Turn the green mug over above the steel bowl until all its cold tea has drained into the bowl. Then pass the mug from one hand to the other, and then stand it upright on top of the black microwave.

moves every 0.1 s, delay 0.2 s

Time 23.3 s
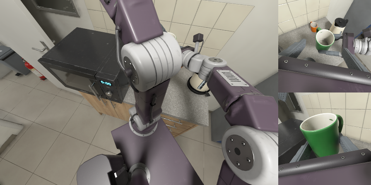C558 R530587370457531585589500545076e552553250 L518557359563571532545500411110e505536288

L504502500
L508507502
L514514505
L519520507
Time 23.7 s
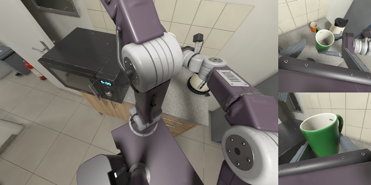C558 R530587370457531585589500545076e552553250 L519558360563571532545500411110e505536288

L522523509
L522524510
L521523509
L519521508
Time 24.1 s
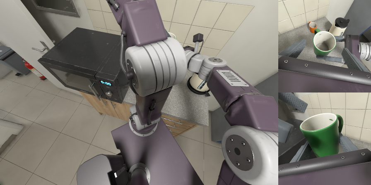C558 R530587370457531585589500545076e552553250 L527567364563571531545500411110e506536285

L516517506
L512513505
L508508503
L505504501
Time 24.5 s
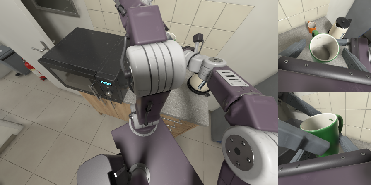C558 R530587370457531585589500545076e552553250 L534576367563571531545500411110e506536284

L503501499
L501500499
hold
L500499499500500500460
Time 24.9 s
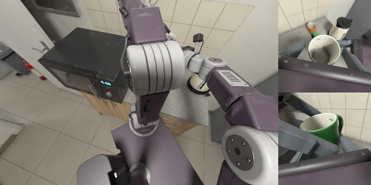C558 R530587370457531585589500545076e552553250 L536578368563571532545500411110e505536284

L501499499500500500460
L501499498500500500460
L500499498501500500460
L500499498500500500490
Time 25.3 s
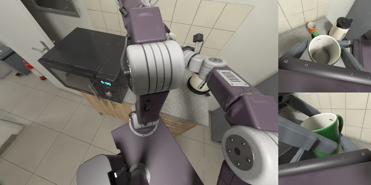C558 R530587370457531585589500545076e552553250 L536578368563571532545500411084e505536284

L500500498500500500490
L501500498500500500490
R501498498500501501500
hold
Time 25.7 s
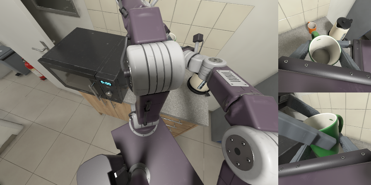C558 R530587370457531585589499546076e552553250 L536578368563571532545500411080e505536284

L500499498
hold
hold
hold
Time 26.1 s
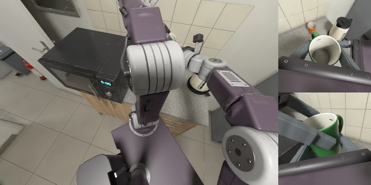C558 R530587370457531585589500545076e552553250 L536578368563571532545500411080e505536284

R501499499500500500534
hold
hold
hold
